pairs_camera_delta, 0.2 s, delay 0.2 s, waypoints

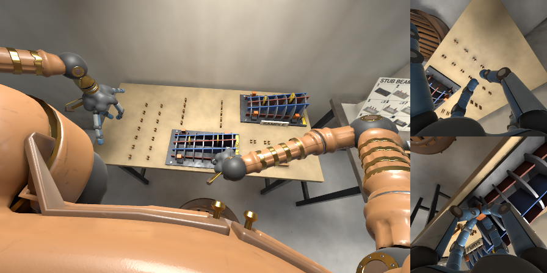R 104 127 831, 3 7 100, 8 -99 7, 17, tips 0 -11 177, 20 0 178, 0 26 179, -20 0 177. L -433 -96 790, 0 47 88, -100 -7 4, 13, tips 0 17 179, 146 0 158, 0 -16 178, -146 0 157. Base. Head 17 62. Camera 867, 0 -47 -88

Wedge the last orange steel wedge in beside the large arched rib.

R: position x=-1 y=+8 z=-11 grip=+16 thumb thumb_x=+0 thumb_y=-13 thumb_z=+1 index index_x=+5 index_y=+0 index_z=+1 middle middle_x=+0 middle_y=+3 middle_z=+0 ring ring_x=-6 ring_y=-1 ring_z=+1 | L: position x=+0 y=+0 z=+0 grip=-1 thumb thumb_x=+0 thumb_y=+0 thumb_z=+0 index index_x=+0 index_y=+0 index_z=+0 middle middle_x=+0 middle_y=+0 middle_z=+0 ring ring_x=+0 ring_y=+0 ring_z=+0 | base forward=+0 left=+0 turn_left=+0.0 | head pan=-0.1 tilt=+0.0
